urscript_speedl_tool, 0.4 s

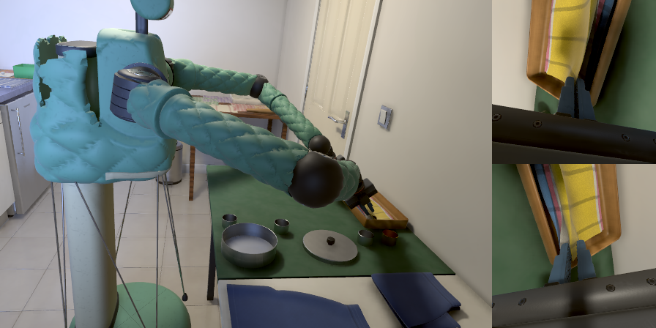R 509 585 1148, 61 76 23, 76 -64 11, 10. L 478 585 1363, 65 76 -5, -76 64 -10, 2. Base. Camera 646, 3 36 93, 100 -9 0

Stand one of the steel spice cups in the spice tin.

speedl(in_tool([0.002, 0.000, -0.007, 0.00, 0.00, 0.00]), a=5) # right
rq_move(219) # right
speedl(in_tool([0.000, -0.002, -0.006, 0.00, 0.00, 0.00]), a=5) # left
rq_move(217) # left
set_base([0.000, 0.000, 0.000])
